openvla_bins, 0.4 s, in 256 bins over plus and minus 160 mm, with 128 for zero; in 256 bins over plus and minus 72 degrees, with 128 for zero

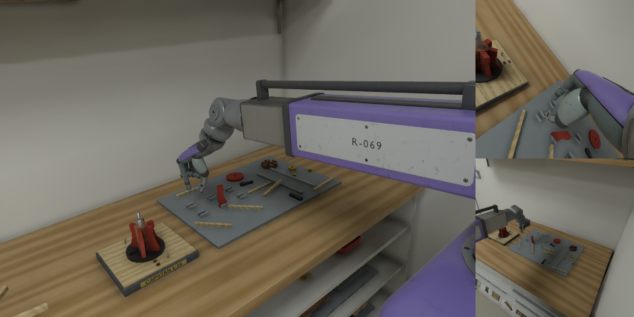R -114 74 895, 7 93 36, -86 -12 49, 7, tips 15 29 122, 15 66 123, 6 36 86, -9 31 78, -18 32 70. Base. Camera 498, -7 -93 -37

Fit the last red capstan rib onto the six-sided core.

172 115 159 131 156 139 21 128 128 128 128 128 128 128 128 128 128 128 128 128 128 128 128 128 128
